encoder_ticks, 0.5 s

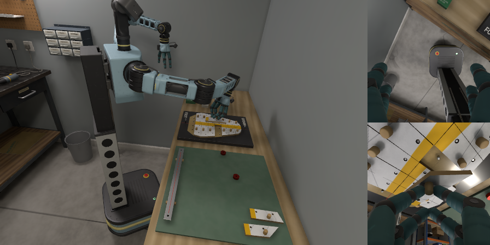R joints 82 34 -88 69 -86 107 -65, 492 -237 108, -39 -8 -92, 18 -98 1, 9, tips 18 -12 131, 19 13 131, -19 7 130, -19 -6 131. L joints -10 128 32 128 -49 80 -41, 342 228 293, 0 0 -100, 0 -100 0, 112, tips 19 66 131, 19 -66 131, -19 -66 131, -19 66 131. Torso joints 745. Base. Camera -98 -1049 678, 36 76 -54, 91 -40 5
2977,2438,1050,2828,1065,3264,1308,9,18,-12,131,19,13,131,-19,7,130,-19,-6,131,1938,3505,2410,3509,1485,2961,1583,112,19,66,131,19,-66,131,-19,-66,131,-19,66,131,745,0,0,2048

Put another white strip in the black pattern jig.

3075,2348,893,3077,1015,3217,997,0,18,-8,129,19,7,129,-19,4,129,-19,-2,129,1936,3504,2408,3511,1483,2958,1584,112,19,66,131,19,-66,131,-19,-66,131,-19,66,131,747,0,0,2048
